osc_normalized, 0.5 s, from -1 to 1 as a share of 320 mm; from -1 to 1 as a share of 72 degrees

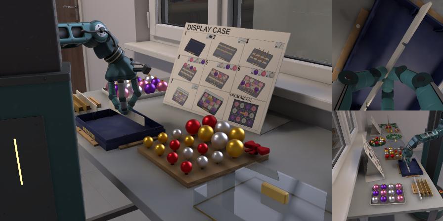R 200 -260 61, -15 -3 -99, -32 95 2, 0, tips 0 -9 151, 5 3 151, -5 3 151. Base. Camera -930 -131 449, 92 -21 -33, -23 -97 -3

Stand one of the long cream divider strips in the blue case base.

[0.007, 0.002, -0.023, 0.001, 0.000, -0.007, 0.42, 0.000, 0.000, 0.000, 0.000, 0.000, 0.000, 0.000, 0.000, 0.000, 0.000, 0.000, 0.000]
